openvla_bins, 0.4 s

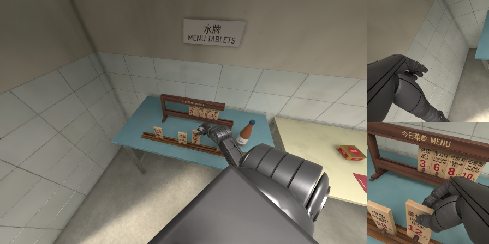R 87 62 720, -53 47 71, 26 -71 66, 6, tips 14 29 105, 18 48 106, 3 47 105, -11 45 102, -23 42 91. L -434 40 136, 0 68 73, 62 57 -53, 81, tips 13 10 103, 18 -89 104, 3 -90 105, -11 -90 102, -24 -88 86. Base. Head -39 47. Camera 718, 0 -68 -73

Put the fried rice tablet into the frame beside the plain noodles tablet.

171 81 133 131 126 125 0 128 128 128 128 128 128 128 128 128 129 129 129 128 128 128 128 128 128 128 128 128 255 128 128 128 128 128 128 128 128 128 128 128 128 128 128 128 128 128 128 128 128
